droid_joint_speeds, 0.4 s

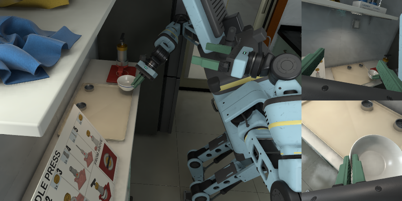R joints 131 60 -110 134 -130 45 39, 494 -153 82, 58 44 -68, 74 -64 21, 5. L joints 67 92 46 141 -72 67 43, 275 264 490, 89 -46 -7, -46 -89 -5, 110. Torso joints 384. Base. Camera 425 894 789, -2 -79 -61, -100 -3 7

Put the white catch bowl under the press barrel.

[0.20, 0.89, -0.21, 0.24, 0.97, -0.29, -1.62, 1.00, -0.01, -0.04, -0.01, 0.03, -0.02, 0.02, 0.01, 0.00, 0.010, 0.000, 0.000, 0.000]
